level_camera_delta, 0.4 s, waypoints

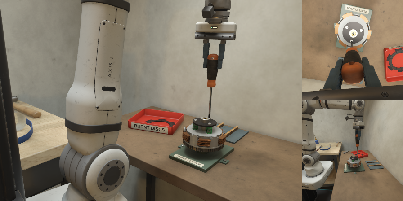R 188 96 780, -1 100 -1, -91 0 42, 31. Camera 384, 0 26 96, 100 -2 0

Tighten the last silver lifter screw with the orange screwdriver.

R498494500501469500469
